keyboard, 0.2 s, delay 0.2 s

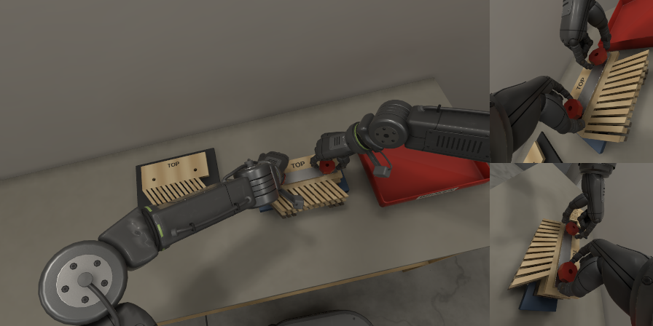R 117 693 313, 2 100 0, -99 2 15, 26, tips 13 13 104, 13 66 105, 5 37 53, -8 36 47, -18 35 43. L 2 694 286, -1 100 -2, -33 -2 -94, 26, tips 13 -13 104, 13 -67 105, 5 -37 53, -9 -36 47, -19 -35 43. Base. Camera 814, -10 90 43, 99 11 0

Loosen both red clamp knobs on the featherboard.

R> f1 e15 middle 0 0 3 ring 0 -2 2 little 0 -1 1 L> a1 s1 e15 x1 middle 0 0 2 ring 0 -1 3 little 0 -1 2
